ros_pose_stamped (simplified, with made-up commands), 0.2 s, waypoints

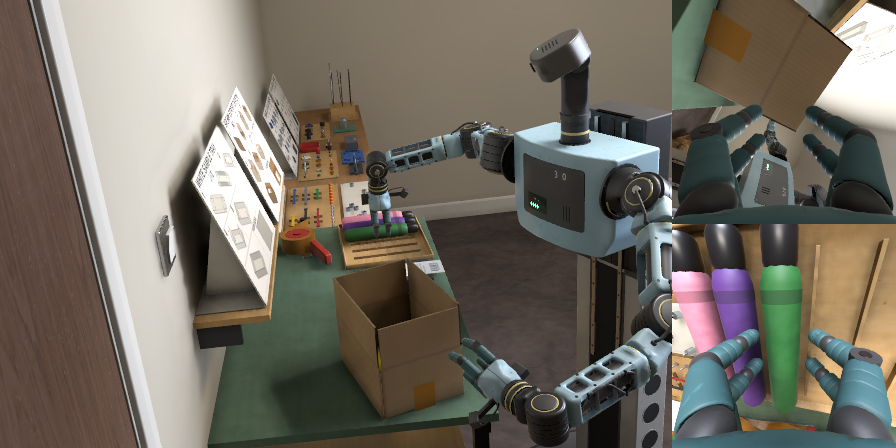R 176 -706 846, -9 -20 -98, 40 89 -22, 50, tips 19 -33 131, 19 33 131, -19 33 131, -19 -33 131. L 517 215 954, -2 -100 0, 50 -1 87, 44, tips 18 30 131, 19 -30 131, -19 -30 131, -19 30 131. Base. Camera 1245 1256 1756, -39 -84 -37, -88 46 -11
right_pose: {position: {x: 0.1758, y: -0.7058, z: 0.8460}, orientation: {x: -0.209, y: -0.972, z: 0.108, w: 0.025}}
right_gripper: {position: 0.0498}
right_thumb: {thumb_x: 0.0186, thumb_y: -0.0330, thumb_z: 0.1310}
right_index: {index_x: 0.0186, index_y: 0.0330, index_z: 0.1306}
right_middle: {middle_x: -0.0186, middle_y: 0.0327, middle_z: 0.1308}
right_ring: {ring_x: -0.0186, ring_y: -0.0326, ring_z: 0.1311}
left_pose: {position: {x: 0.5166, y: 0.2153, z: 0.9539}, orientation: {x: 0.685, y: 0.175, z: -0.190, w: 0.681}}
left_gripper: {position: 0.0442}
left_thumb: {thumb_x: 0.0181, thumb_y: 0.0301, thumb_z: 0.1307}
left_index: {index_x: 0.0186, index_y: -0.0303, index_z: 0.1312}
left_middle: {middle_x: -0.0186, middle_y: -0.0300, middle_z: 0.1312}
left_ring: {ring_x: -0.0186, ring_y: 0.0302, ring_z: 0.1311}
base: {forward: 0.0000, left: 0.0000, turn_left: 0.000}

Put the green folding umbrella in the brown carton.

right_pose: {position: {x: 0.1749, y: -0.7071, z: 0.8400}, orientation: {x: -0.208, y: -0.972, z: 0.110, w: 0.023}}
right_thumb: {thumb_x: 0.0186, thumb_y: -0.0332, thumb_z: 0.1311}
right_index: {index_x: 0.0186, index_y: 0.0333, index_z: 0.1307}
right_middle: {middle_x: -0.0186, middle_y: 0.0332, middle_z: 0.1305}
right_ring: {ring_x: -0.0186, ring_y: -0.0335, ring_z: 0.1309}
left_pose: {position: {x: 0.5165, y: 0.2156, z: 0.9538}, orientation: {x: 0.685, y: 0.175, z: -0.190, w: 0.681}}
left_gripper: {position: 0.0440}
left_thumb: {thumb_x: 0.0182, thumb_y: 0.0306, thumb_z: 0.1316}
left_index: {index_x: 0.0186, index_y: -0.0305, index_z: 0.1312}
left_middle: {middle_x: -0.0186, middle_y: -0.0296, middle_z: 0.1313}
left_ring: {ring_x: -0.0186, ring_y: 0.0297, ring_z: 0.1312}
